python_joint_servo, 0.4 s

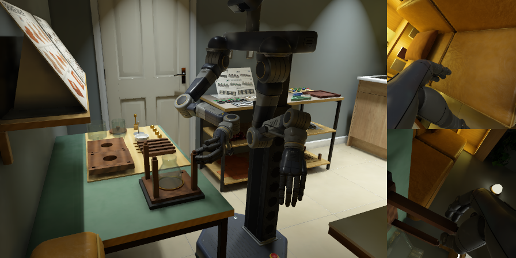R joints -26 49 -84 75 -32 -66 9, 427 265 156, 97 -6 -22, 5 100 -1, 28, tips 15 25 124, 24 68 125, 6 68 125, -10 41 66, -22 39 59. L joints 84 -6 -8 123 17 -84 -27, 223 482 86, 0 0 -100, -70 -72 0, 96, tips 15 12 123, 21 -106 124, 4 -106 125, -13 -107 122, -28 -104 102. Torso joints 615. Base. Camera 810 1046 547, -41 -86 -32, -90 43 0
right.servo_j([-0.451, 0.856, -1.474, 1.303, -0.557, -1.144, 0.155])
right.gripper.move(0.028)
right.move_thumb(0.015, 0.025, 0.124)
right.move_index(0.024, 0.068, 0.125)
right.move_middle(0.006, 0.068, 0.125)
right.move_ring(-0.010, 0.041, 0.066)
right.move_little(-0.022, 0.039, 0.059)
left.servo_j([1.460, -0.109, -0.133, 2.152, 0.297, -1.470, -0.475])
left.gripper.move(0.096)
left.move_thumb(0.015, 0.012, 0.123)
left.move_index(0.021, -0.106, 0.124)
left.move_middle(0.004, -0.106, 0.125)
left.move_ring(-0.013, -0.107, 0.122)
left.move_little(-0.028, -0.104, 0.102)
torso.move(0.615)
base.move(0.000, 0.000, 0.000)

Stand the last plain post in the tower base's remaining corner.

right.servo_j([-0.315, 0.825, -1.544, 1.565, -0.545, -1.259, 0.048])
right.move_thumb(0.014, 0.025, 0.124)
right.move_index(0.023, 0.068, 0.125)
right.move_middle(0.006, 0.068, 0.126)
right.move_little(-0.021, 0.039, 0.058)
left.servo_j([1.459, -0.108, -0.134, 2.155, 0.296, -1.473, -0.473])
torso.move(0.614)
